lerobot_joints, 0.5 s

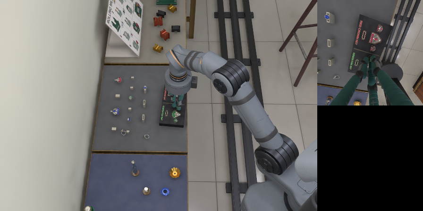R joints -29 0 43 78 -19 68 151, 580 292 42, 0 0 -100, 64 -77 0, 11. Torso joints 624. Base. Camera -232 526 1345, 53 -10 -84, -23 -97 -3
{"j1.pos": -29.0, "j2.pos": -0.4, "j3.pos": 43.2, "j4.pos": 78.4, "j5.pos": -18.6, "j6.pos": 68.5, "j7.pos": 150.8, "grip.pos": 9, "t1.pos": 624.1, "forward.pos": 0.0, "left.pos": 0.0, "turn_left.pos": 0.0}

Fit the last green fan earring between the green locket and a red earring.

{"j1.pos": -29.0, "j2.pos": -0.3, "j3.pos": 43.4, "j4.pos": 79.0, "j5.pos": -18.2, "j6.pos": 67.5, "j7.pos": 151.0, "grip.pos": 6, "t1.pos": 624.0, "forward.pos": 0.0, "left.pos": -0.1, "turn_left.pos": 0.0}
